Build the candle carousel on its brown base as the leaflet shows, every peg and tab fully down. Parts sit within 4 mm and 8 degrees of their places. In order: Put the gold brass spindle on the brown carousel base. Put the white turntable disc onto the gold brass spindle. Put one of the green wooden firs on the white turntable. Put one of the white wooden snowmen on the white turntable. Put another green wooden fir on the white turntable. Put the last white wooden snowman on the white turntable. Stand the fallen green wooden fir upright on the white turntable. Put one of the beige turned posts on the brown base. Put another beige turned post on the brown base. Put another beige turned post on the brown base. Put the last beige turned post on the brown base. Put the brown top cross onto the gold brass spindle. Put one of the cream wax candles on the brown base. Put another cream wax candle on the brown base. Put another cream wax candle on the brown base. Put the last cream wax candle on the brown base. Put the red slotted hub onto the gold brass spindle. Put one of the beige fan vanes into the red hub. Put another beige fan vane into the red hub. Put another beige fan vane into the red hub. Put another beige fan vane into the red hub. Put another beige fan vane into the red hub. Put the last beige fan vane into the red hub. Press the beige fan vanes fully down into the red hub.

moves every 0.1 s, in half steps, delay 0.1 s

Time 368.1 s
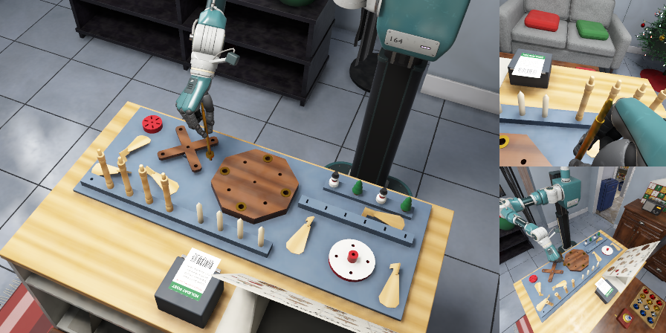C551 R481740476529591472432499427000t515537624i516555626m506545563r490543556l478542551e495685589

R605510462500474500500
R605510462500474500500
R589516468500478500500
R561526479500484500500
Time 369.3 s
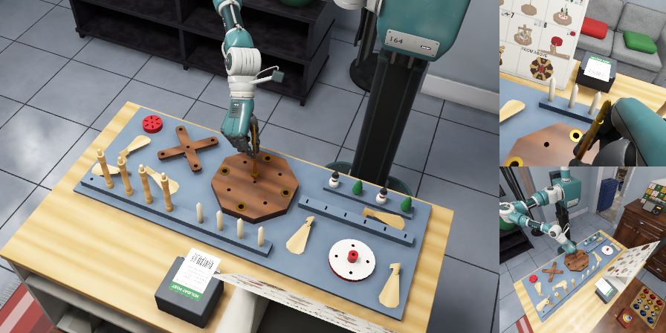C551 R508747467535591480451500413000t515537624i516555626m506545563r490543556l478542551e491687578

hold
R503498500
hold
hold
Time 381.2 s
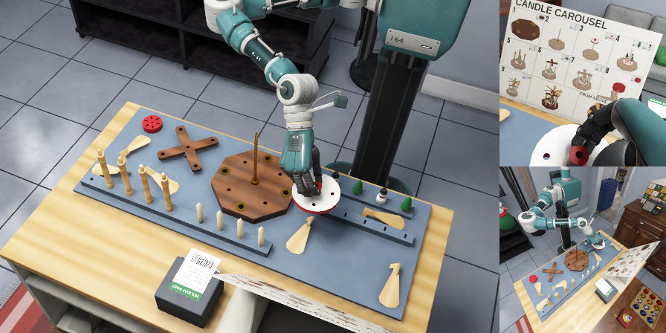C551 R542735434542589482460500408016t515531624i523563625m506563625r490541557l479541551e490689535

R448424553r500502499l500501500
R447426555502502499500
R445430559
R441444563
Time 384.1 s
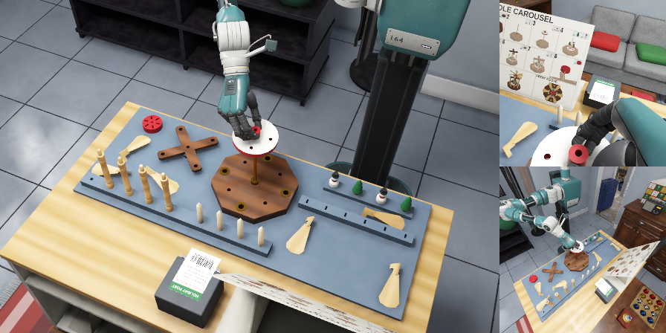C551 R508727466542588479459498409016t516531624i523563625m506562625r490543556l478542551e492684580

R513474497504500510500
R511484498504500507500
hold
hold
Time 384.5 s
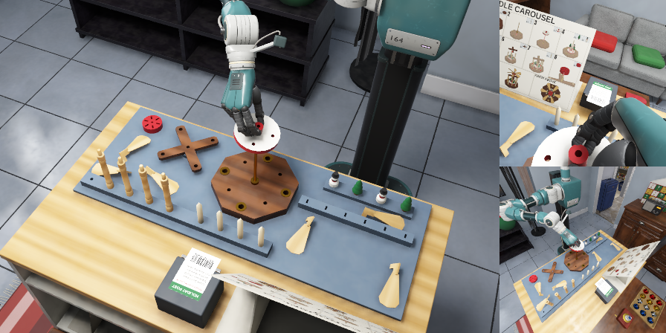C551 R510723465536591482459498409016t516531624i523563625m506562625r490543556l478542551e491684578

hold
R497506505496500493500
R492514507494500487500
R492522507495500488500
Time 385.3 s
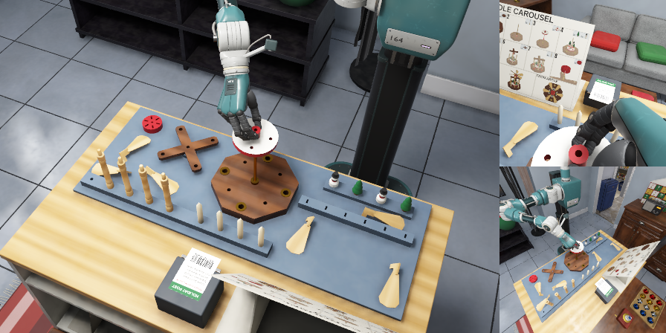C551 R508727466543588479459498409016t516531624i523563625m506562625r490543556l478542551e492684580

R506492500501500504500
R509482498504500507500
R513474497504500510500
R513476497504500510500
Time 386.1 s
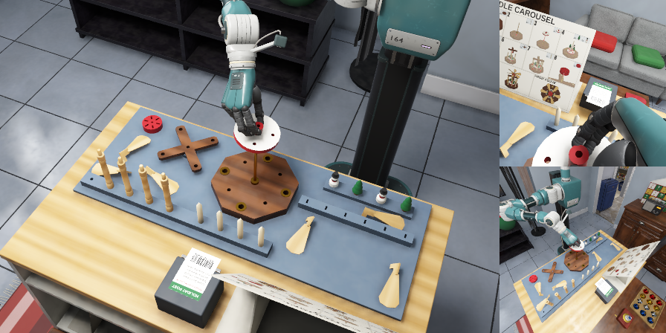C551 R510722465537591482459498409017t514531624i523562625m506562625r490543556l478542551e491684578

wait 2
Rt502519494i499491497
R501504502497500497500
R497512505495500488500
R492520507494500487500
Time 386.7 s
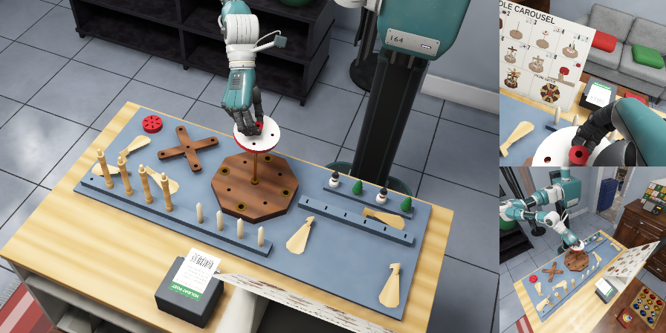C551 R510723465537591482459498409017t515531624i523562625m506562625r490543556l478542551e491684578

R494522505496500493500
R500518503497500497500
hold
hold
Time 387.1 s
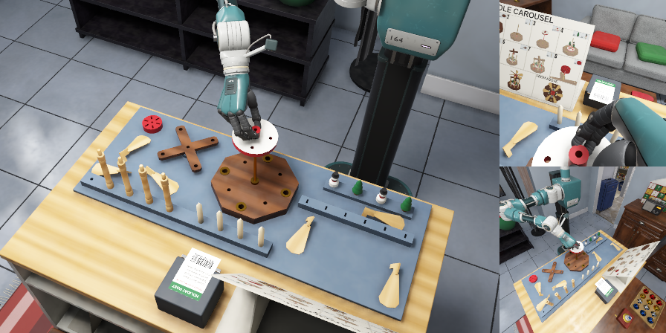C551 R508727466543588479459498409016t515531624i523562625m506562625r490543556l478542551e492685580

R506492500504500505500
R509482498505500509500
R512474495504500510500
R513474497504500510500
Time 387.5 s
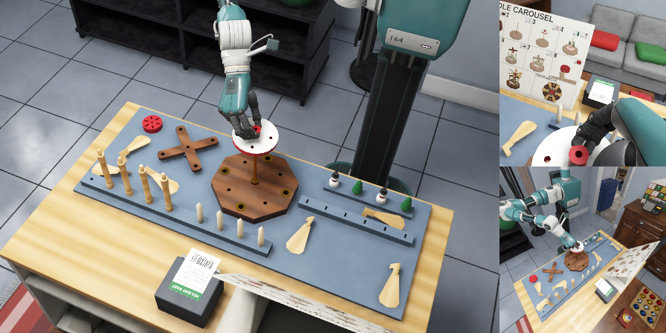C551 R509726466541589480459499409017t515531624i523562625m506562625r490543556l478542551e491684580

R510484499
hold
hold
R498506504498500494500
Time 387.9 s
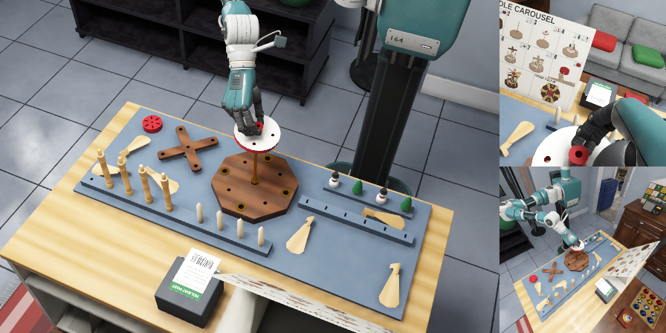C551 R510723465537591482459498409017t515531624i523562625m506562625r490543556l478542551e491684578

R492514507495500488500
R492522507495500488500
R498524504
R501514502499500498500
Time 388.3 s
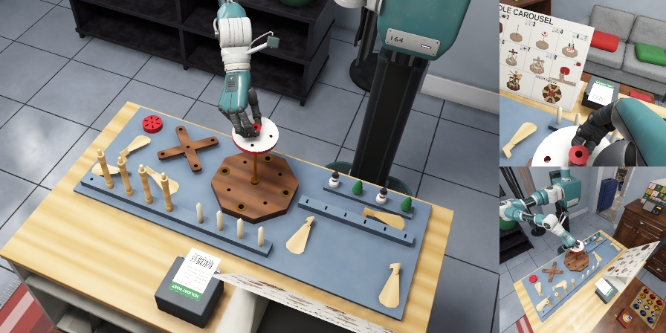C551 R508725466542588480459499409017t515531624i523562625m506562625r490543556l478542551e492684580

R503504500
hold
hold
R507492499501500504500
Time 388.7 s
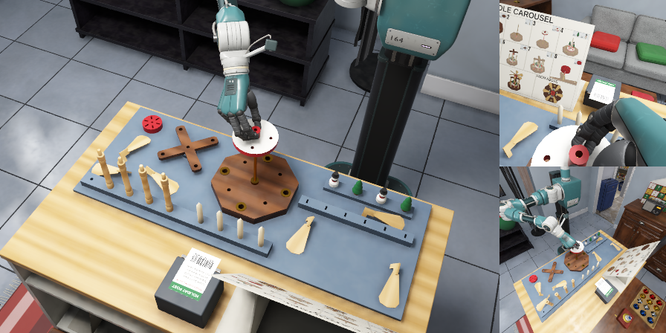C551 R508727466543588479459498409016t515531624i523562625m506562625r490543556l478542551e492685580

R509482498504500507500
R513474497504500510500
R513474497504500510500
R509482498504500507500
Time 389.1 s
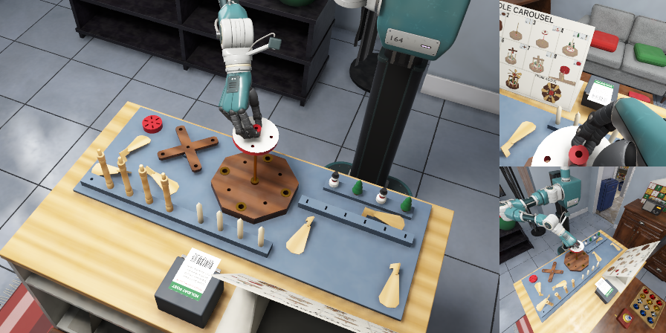C551 R509724466539590481459498409017t515531624i523562625m506562625r490543556l478542551e491684579

R504492499
Rt503519494
hold
R503500503499500498500
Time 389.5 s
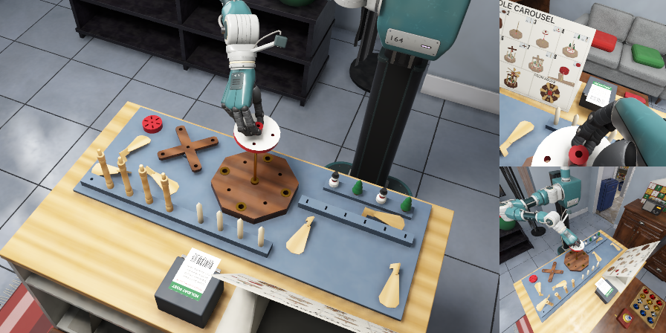C551 R510723465536592482459499409017t515531624i523562625m506562625r490543556l478542551e491684578

R498508504496500493500
R492516507494500487500
R492522507495500488500
R498522504
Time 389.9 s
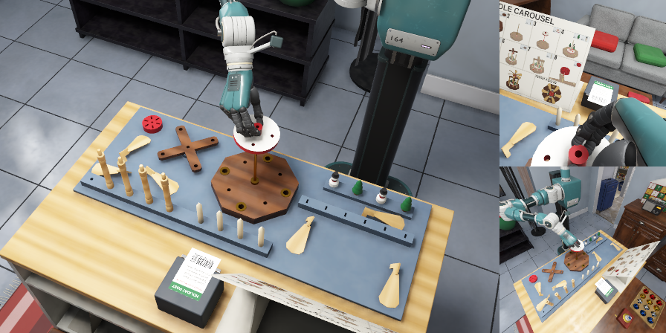C551 R509724466541589480459499409017t516531624i523562625m506562625r490543556l478542551e491684580

R501514502
hold
hold
R507492499501500504500t500519494
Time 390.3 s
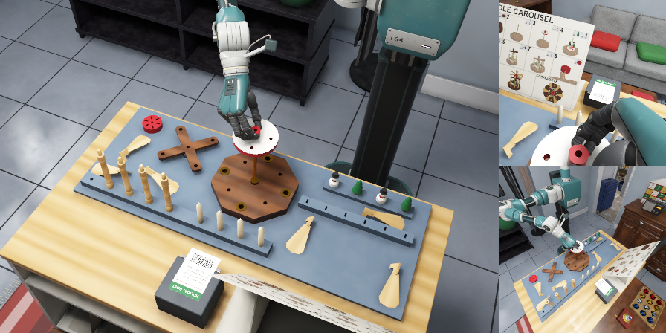C551 R508727466543588479459498409016t516531624i523562625m506562625r490543556l478542551e492685580

R510482496504500507500
R513474497504500510500
R513474497504500510500
R510482499
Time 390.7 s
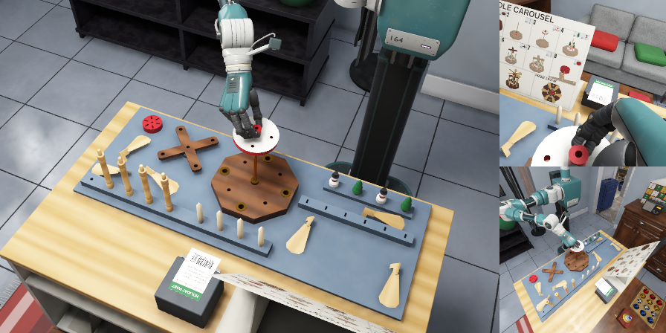C551 R509724466539590481459498409017t515531624i523562625m506562625r490543556l478542551e491685579

R504492499
R503498500501500502500
hold
hold
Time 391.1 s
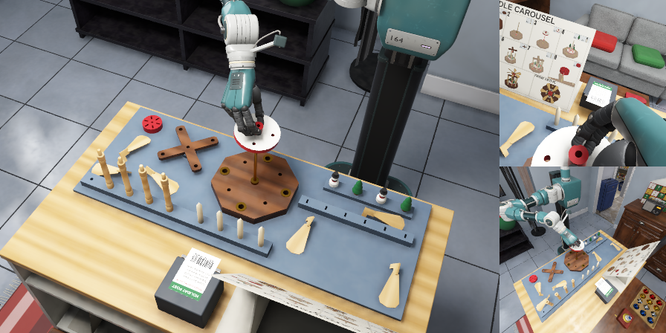C551 R510723465537591482459499409017t515531624i523562625m506562625r490543556l478542551e491684578

hold
hold
R497506505496500493500
R492516507494500487500
R491522508495500488500
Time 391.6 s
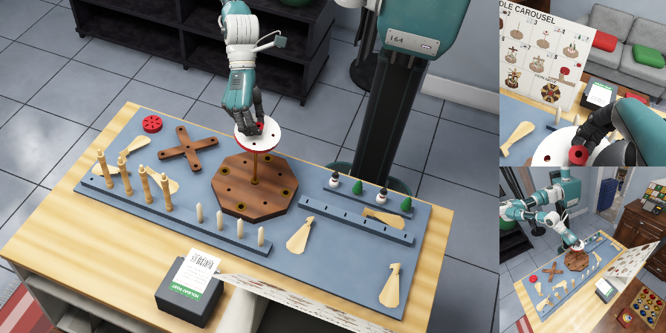C551 R510723465538591481459499409017t515531624i523562625m506562625r490543556l478542551e491684578

R498522504498500494500
R501514502
hold
hold
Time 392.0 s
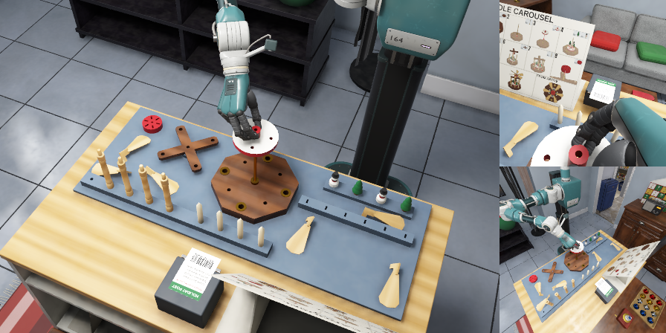C551 R508727466543588479459499409016t515531624i523562625m506562625r490543556l478542551e492685580

R507508499502500506500
R512516495505500512500
R514526495505502512500
R511540498505502509500
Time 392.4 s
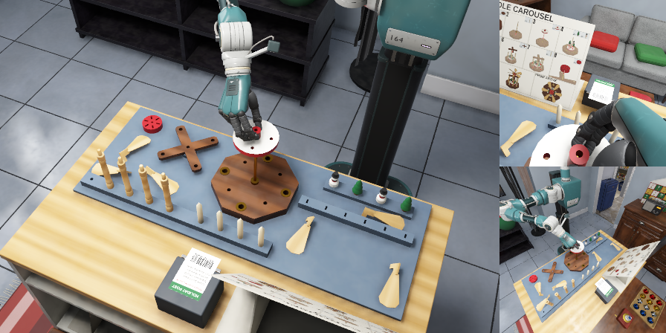C551 R509727466539590480459498409016t516531624i523562625m506561624r490543556l478542551e491685579

R508564501505504503500t501521493m500492498
R505594503506508500500
R503580497500510500500
R507572502500510500500
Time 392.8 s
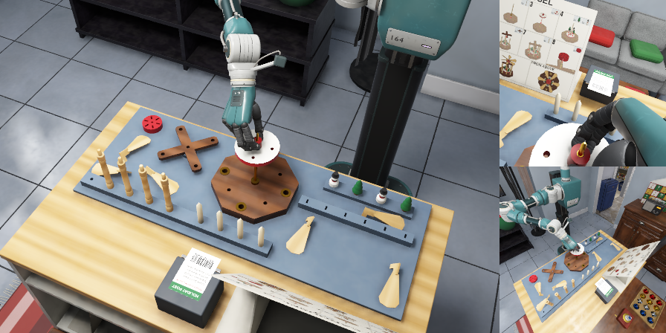C551 R509738465535591481456498410016t516531624i523562625m506562624r490543556l478542551e491686578

R507570502498510501500
R504572502498510501500
R503570500500510500500
R503564500500508500500
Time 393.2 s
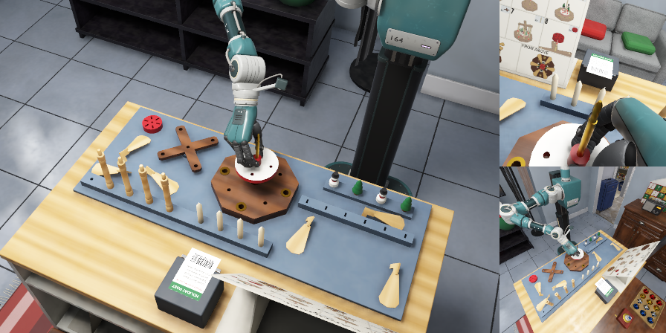C551 R510754465534591478449498414016t515531624i523562625m506562625r490543556l478542551e490689575

R504548502t502520493m499491496
R504530502
R506514500500502500500
hold
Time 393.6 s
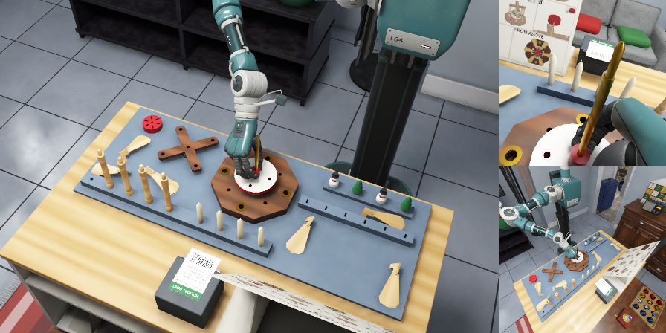C551 R510765466533591477446498416016t515531624i523562625m506562624r490543556l478542551e490692573

hold
R503500500
hold
hold
R504500502t502514496i499495498m501494498
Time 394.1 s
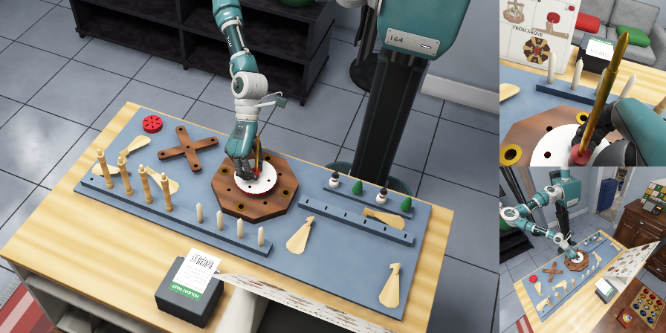C551 R510765465533591477446499416016t515531624i523562625m505562624r490543556l478542551e490693572

R503504500t502516495i499494498m500493498
R504510499t503518494i499492497m500492497
R504512499t503520493i499491497m500490496
R504508499
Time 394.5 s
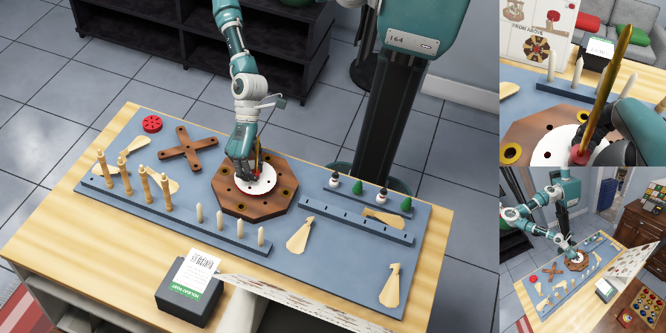C551 R510767465533591477446499416016t516531624i523562625m505562624r490543556l478542551e490693572

R504504499m500491497
R503498500
hold
hold
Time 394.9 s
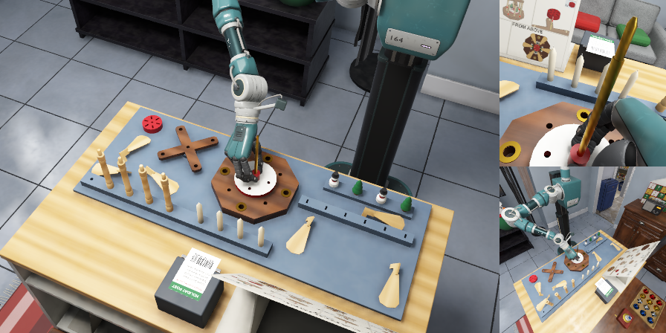C551 R510767465533591477446499416016t516531624i524562625m506562624r490543556l478542551e490694572

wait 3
R506500500t501517495i499493498m500492497
Rt500507498i499497499m500497499
Rt500499500i500501500m500501500
Rt500499500i500501500
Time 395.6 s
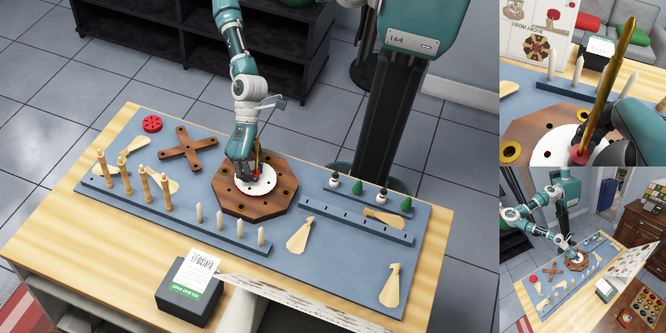C551 R510767465533591477446498416017t516531624i524563625m506562624r490543556l478542551e490694572

Rt500499500i500502500m500502500
Rt501498500i500502500m500503500
Rt501495500i500505500m500505501
Rt500490500i500509500m500511501r500500503l500500503
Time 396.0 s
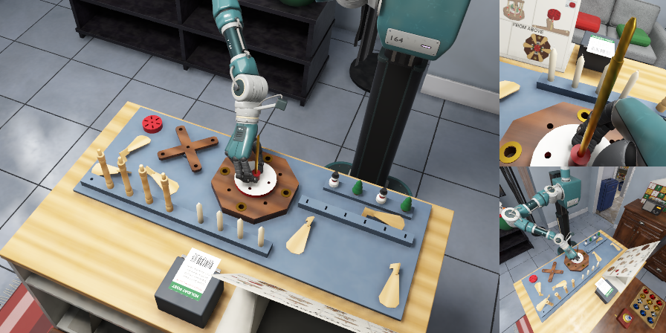C551 R510767465533591477446499416021t516528624i524565625m506564624r490543556l478542551e490694572

Rt499492500m500511501r500499504l501498505
Rm501510501r500498507l500499503
Rt499499500m501507501l501498505
Ri500501500r500500503
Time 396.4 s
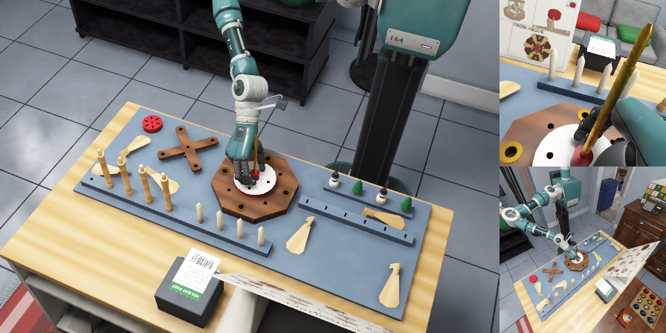C551 R510767465533591477446499416040t516519624i524573625m506575625r490542560l479540555e490694571

R501498502r500500502
R489488509m500501501r500500502l500500502
R476476518m500500501
R471464531500494500500m500496500r500499501l500500501
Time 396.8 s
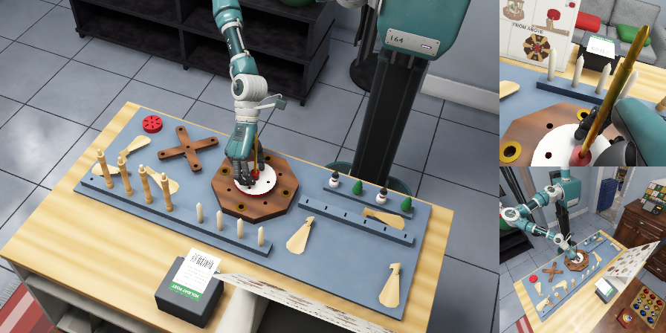C551 R509767466533591477446499416042t515519624i524574625m507579625r490541564l479539559e490693572

R479460540501486502500r500499501
R494452551503474503500m500496499
R510444560504462505500
R532442557502448509500
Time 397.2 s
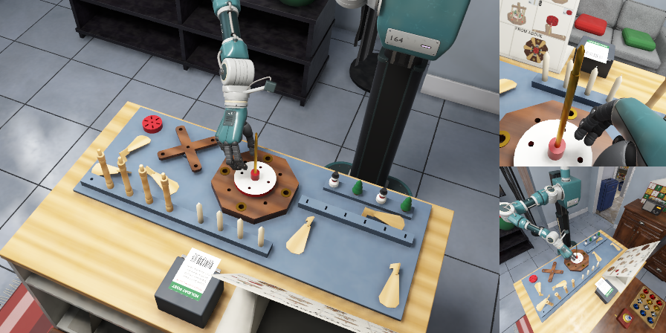C551 R504759474534592481454498411040t515519624i524574625m507575625r490540566l479539560e492687582

R556448546501436510500
R579462526501430510500
R596476506502428511500
R608488490501426513500
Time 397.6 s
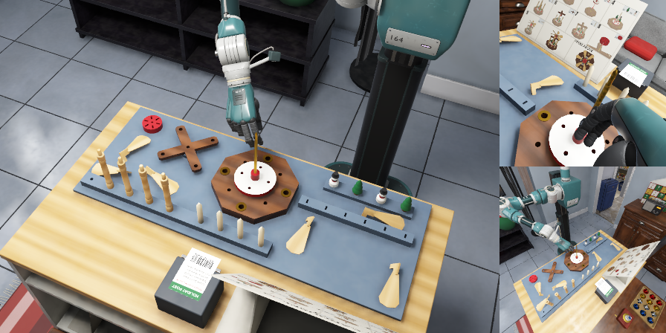C551 R513748484532595495494497400040t515519624i524574625m507574625r490540566l479539560e495684589

R613496481499428511500
R615498479498430510500
R615498479496430511500
R616498481494428511500e483522393
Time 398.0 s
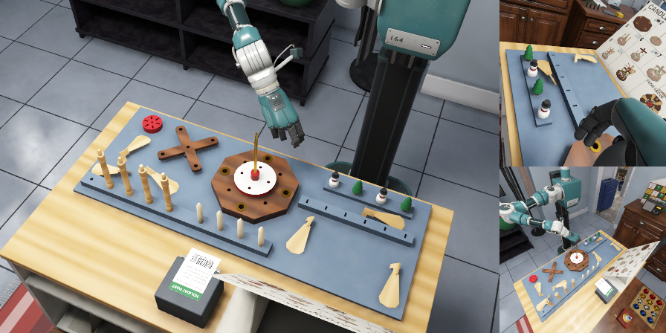C551 R536747482522597508544497410040t515519624i524574625m507574625r490540566l479539560e490689575

R616500481492430509500
R615500479491430508500
R613500481491430505500
R605504474491430505500
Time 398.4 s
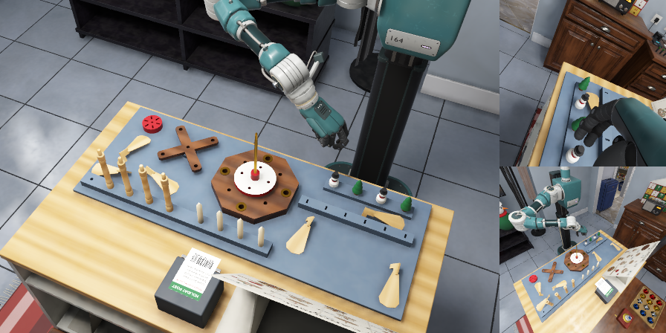C551 R559747478510599511583498444040t515519624i524574625m507574625r490540566l479539560e488694550

R593514466490430506500
R570528452488432505500
R538544437491434502500e549528396
R513550433492442499500
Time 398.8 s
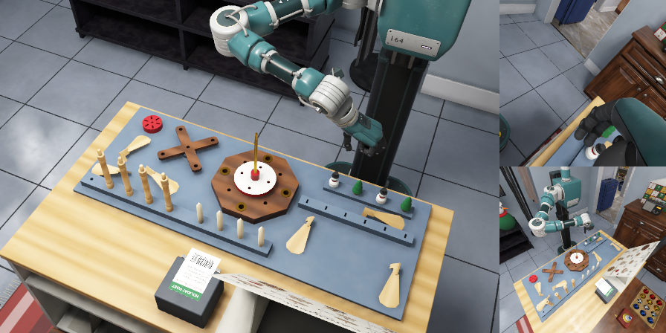C551 R577750470502600506600499493040t515519624i524574625m507574625r490540566l479539560e495700522

R500548439492454499500
R497534460494470500500
R500514482497486500500
R502502496498496501500
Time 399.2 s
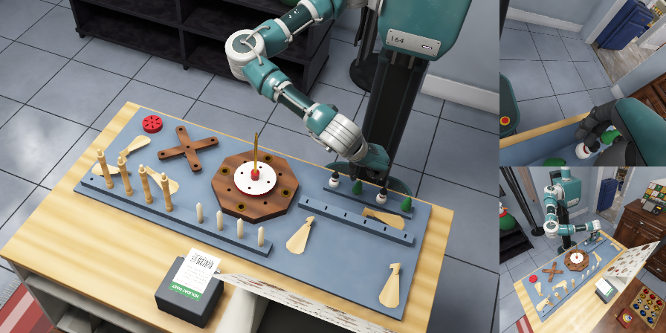C551 R578760457501600501597499526040t515519624i524574625m507574625r490540566l479539560e504705508

hold
hold
R500524506498502501500t500504500i500496500m500496500
R499548511t500506499i500498500m499498500
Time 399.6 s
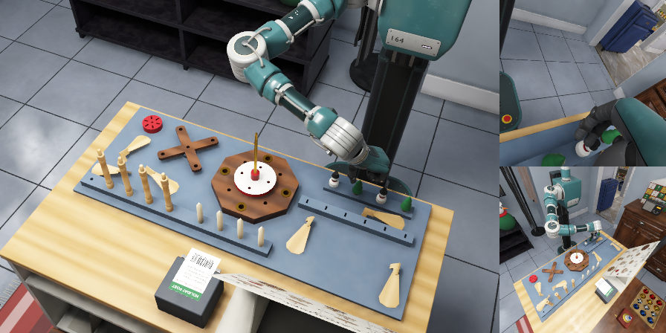C551 R578760457501600501596499528040t515519624i524574625m507574625r490540566l479539560e505706507

R499562514498500501500t500502500i500499500
R501556510t500502500i500499500m500499500e502518506
R501536507t500509498i500495499m500495498r500500498l500500498e501510504
Rt500501500i500499500m500499500r499500500l501500500
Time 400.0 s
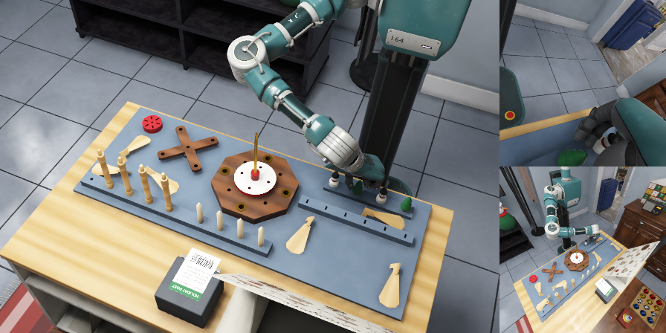C551 R577771459500600500596500527034t515523624i524572625m506572625r490540566l479539560e505710509

R503500500t500508498i500496499m500496499r500500499l500500499
Rt500495501i500501501m500501501r500500501l500500501
Rm500501501
Ri500502501
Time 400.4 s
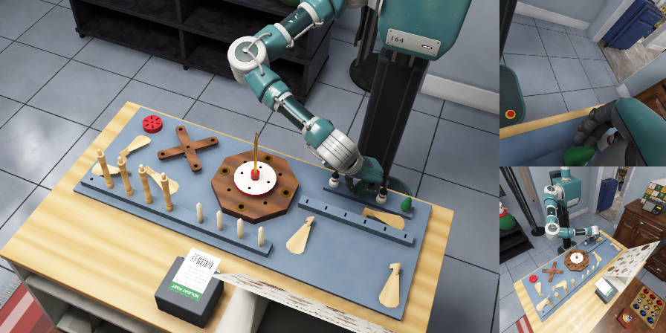C551 R577773459500600500596500527024t515529623i524568625m506568624r490540565l478539559e505711510

hold
Rt500502500i500497500m500497500
Rt500505500i500495500m500495500
Ri500495500m500495500
Rt500504500i500495500m500495500
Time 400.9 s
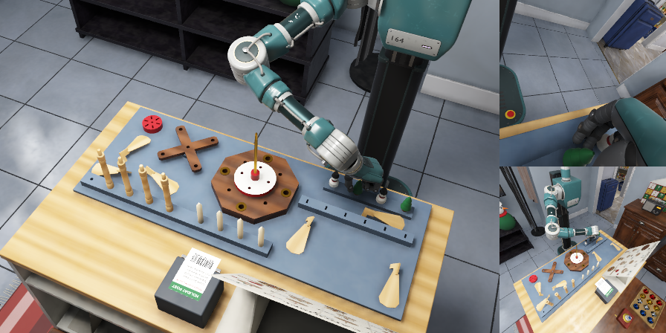C551 R577773459500600500596500527027t515526624i524568626m506568625r490540566l478539560e505711510

Rt500504500i500495500m500495500
Ri500494500m500495500
Rt499503500i500494500m500495500
Rt499500500i500499500m500499500
